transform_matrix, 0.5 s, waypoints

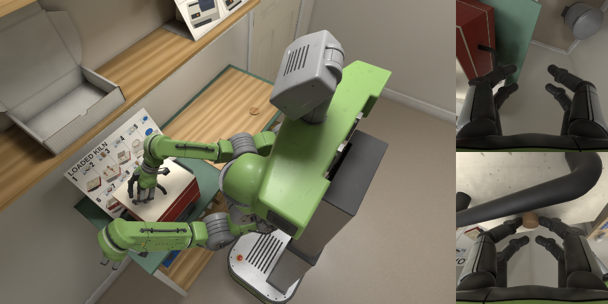R 477 329 216, 18 55 -82, -95 31 0, 23, tips 18 -21 147, 18 18 146, -18 13 144, -18 -13 144. L 390 498 209, 36 11 -93, -30 95 0, 49, tips 19 33 147, 18 -33 146, -18 -32 146, -18 33 147. Base. Camera -68 457 1116, 35 -45 -82, -81 -58 -3
right matrix: -0.255 -0.950 0.183 0.477 -0.775 0.314 0.549 0.329 -0.579 -0.002 -0.815 0.216; gripper: 0.023; thumb: 0.018 -0.021 0.147; index: 0.018 0.018 0.146; middle: -0.018 0.013 0.144; ring: -0.018 -0.013 0.144
left matrix: -0.883 -0.304 0.358 0.390 -0.282 0.953 0.113 0.498 -0.375 -0.001 -0.927 0.209; gripper: 0.049; thumb: 0.019 0.033 0.147; index: 0.018 -0.033 0.146; middle: -0.018 -0.032 0.146; ring: -0.018 0.033 0.147
base: 0.000 0.000 0.000

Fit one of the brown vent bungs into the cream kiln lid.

right matrix: -0.254 -0.950 0.184 0.477 -0.774 0.314 0.550 0.329 -0.580 -0.002 -0.815 0.215; gripper: 0.025; thumb: 0.018 -0.023 0.147; index: 0.018 0.019 0.146; middle: -0.018 0.013 0.143; ring: -0.018 -0.012 0.143
left matrix: -0.883 -0.304 0.358 0.390 -0.282 0.953 0.112 0.498 -0.375 -0.002 -0.927 0.209; gripper: 0.050; index: 0.018 -0.032 0.146
